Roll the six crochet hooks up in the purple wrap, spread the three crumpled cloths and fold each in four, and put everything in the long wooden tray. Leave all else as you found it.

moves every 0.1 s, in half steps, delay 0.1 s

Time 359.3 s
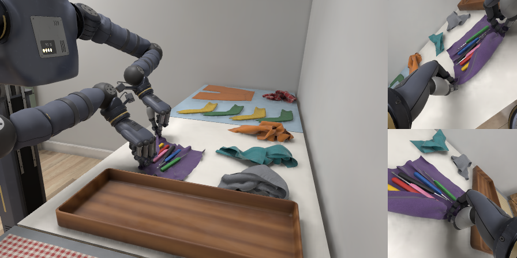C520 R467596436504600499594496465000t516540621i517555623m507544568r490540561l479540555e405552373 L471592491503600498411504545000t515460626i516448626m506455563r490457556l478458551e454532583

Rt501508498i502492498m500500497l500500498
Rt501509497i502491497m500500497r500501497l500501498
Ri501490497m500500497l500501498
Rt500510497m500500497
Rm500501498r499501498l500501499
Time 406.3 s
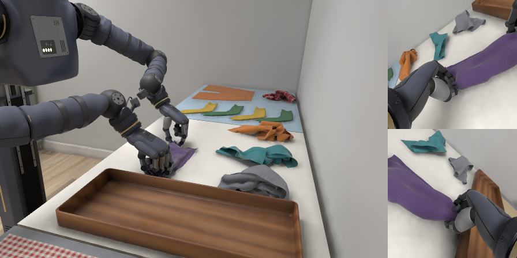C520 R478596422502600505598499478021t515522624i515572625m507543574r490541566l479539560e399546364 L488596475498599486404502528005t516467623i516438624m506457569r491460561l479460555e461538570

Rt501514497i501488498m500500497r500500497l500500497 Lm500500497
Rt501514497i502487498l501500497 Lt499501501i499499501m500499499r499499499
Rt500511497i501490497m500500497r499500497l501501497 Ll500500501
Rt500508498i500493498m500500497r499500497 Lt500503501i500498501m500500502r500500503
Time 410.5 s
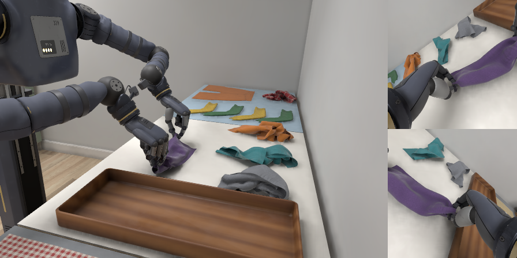C520 R477588423502600505598499478000t516541623i516556625m507545563r490543556l478542551e400544363 L489588474498599486404502528000t516459622i517445623m506455563r490457556l478458551e463534569

hold
hold
L498510501
L498520501
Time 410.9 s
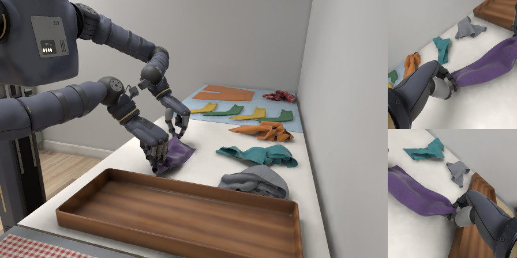C520 R477588423502600505598499478000t516541623i516556625m507545563r490543556l478542551e400544363 L489588474498599486404502528000t516459622i517445623m506455563r490457556l478458551e463535569

L500526500
L500524500
L499514498t500497499i500503499m500500502r500501502l500501501
L500504500t499506501i499496501m500501507r500501504l501501502
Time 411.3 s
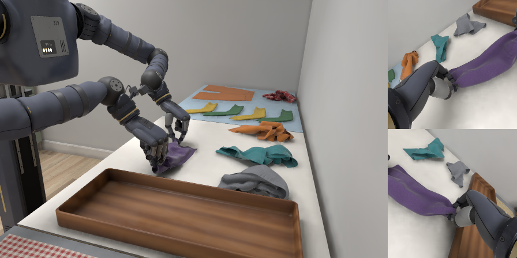C520 R477588423502600505598499478000t516541623i516556625m507545563r490543556l478542551e400544363 L488594474498599486404502528000t516460622i517445623m506455563r490457556l478458551e462537569

Lt499511502i498490502r500503507l501502507
Lt499512502i498489502m500501509r500502508l501502505
Li499493501l500501503
Lr500499503l500500502
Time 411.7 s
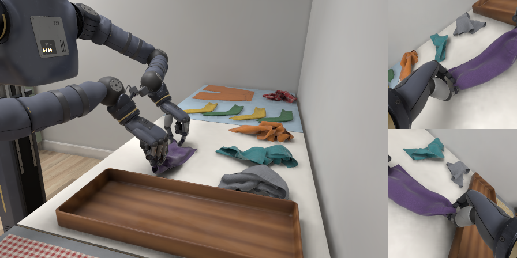C520 R477588423502600505598499478000t516541623i516556625m507545563r490543556l478542551e400544363 L489594474498599486404502528009t515470624i515436625m506457572r490460564l479461557e462537569

Lt500501500r500499501l500500502
L500498500t500503500i500497500r500500501
L501490502
L503482503t500504500i500496500l501500501
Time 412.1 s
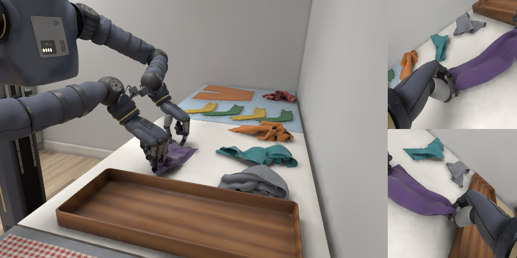C520 R477588423502600505598499478000t516541623i516556625m507545563r490543556l478542551e400544363 L489592475498599486404502528015t515474624i515432625m506457574r490460566l478461559e462537569

L503482503t500504500i500496500
L503484501t500504500i500496500
L503486501t500505500i500495500
L504490500
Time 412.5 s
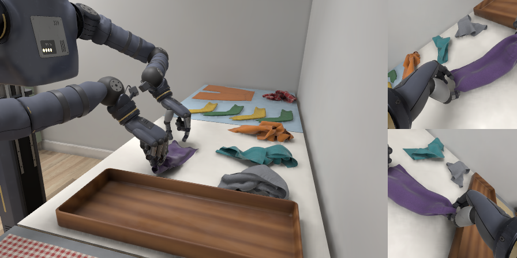C520 R477588423502600505598499478000t516541623i516556625m507545563r490543556l478542551e400544363 L490589475498599486404502528022t515479624i515427625m506457574r490460566l479461559e462535570

L504496500t500506500i499495500
L504498500t500504500
Lt500507500i500494500
L503500501t500503500i500497500
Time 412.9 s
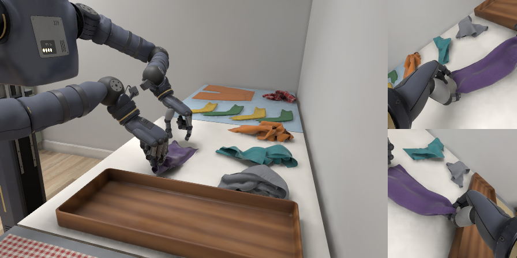C520 R477588423502600505598499478000t516541623i516556625m507545563r490543556l478542551e400544363 L490589475498599486404502528031t515485624i515421625m506457574r490460566l479461559e462535570

L504500500t500507500i500493500
L504500500t500503500i500497500
L504500498t500507500i500493500
L504500498t500503500i500497500
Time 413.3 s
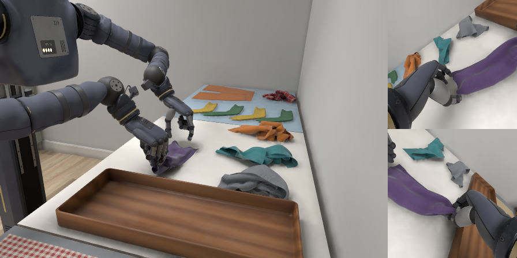C520 R477588423502600505598499478000t516541623i516556625m507545563r490543556l478542551e400544363 L491589475498599486404502528040t514491624i515415625m506457574r490460566l479461559e463535570

L504500498t500508500i500493500
L504500500t500503500i500497500
L504500500t500508500i500493500
L504498500t500504500i500496500
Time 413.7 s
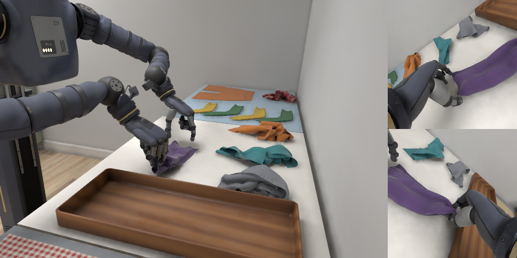C520 R477588423502600505598499478000t516541623i516556625m507545563r490543556l478542551e400544363 L492589475498599486404502528050t515497624i515409626m506457574r490460566l479461559e463534570

L504498498t500508500i500493500
L504500498t500504500i500496500
L504500498t500507500i500493500
L504500498
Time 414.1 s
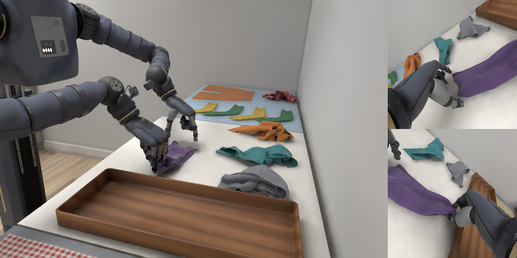C520 R477588423502600505598499478000t516541623i516556625m507545563r490543556l478542551e400544363 L493589475498599486404502528059t514503624i515403626m506457574r490460566l479461559e463534569

hold
Lt501501500
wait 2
L501512497501500502500
L500522496e502504490
